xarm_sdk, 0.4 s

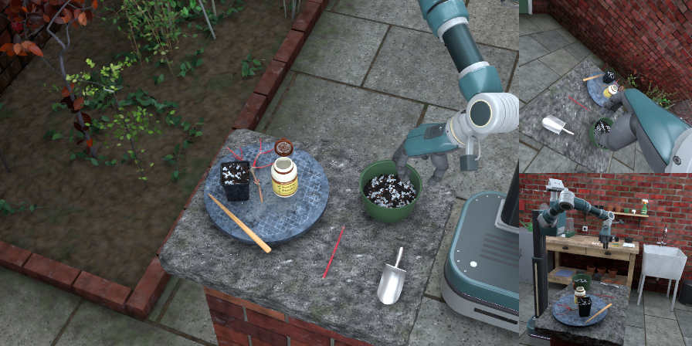R 572 -258 307, 1 0 -100, 4 -100 0, 34, tips 15 22 124, 24 71 126, 6 71 125, -10 40 66, -22 39 60. Camera 1463 -123 1416, -55 -30 -78, -40 91 -7
arm.set_servo_cartesian([572.0, -258.0, 306.7, 180.0, -0.3, 2.3])
arm.set_gripper_position(302)
arm.move_thumb(15.2, 22.1, 124.4)
arm.move_index(23.5, 71.2, 125.6)
arm.move_middle(6.0, 71.2, 125.2)
arm.move_ring(-9.7, 40.1, 66.3)
arm.move_little(-21.5, 39.2, 59.7)

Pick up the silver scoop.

arm.set_servo_cartesian([571.4, -257.7, 274.3, 180.0, -0.2, 2.2])
arm.set_gripper_position(305)
arm.move_thumb(15.2, 22.6, 124.3)
arm.move_index(23.7, 70.5, 125.5)
arm.move_middle(6.0, 71.4, 125.3)
arm.move_ring(-9.8, 40.2, 65.8)
arm.move_little(-20.5, 39.2, 59.8)
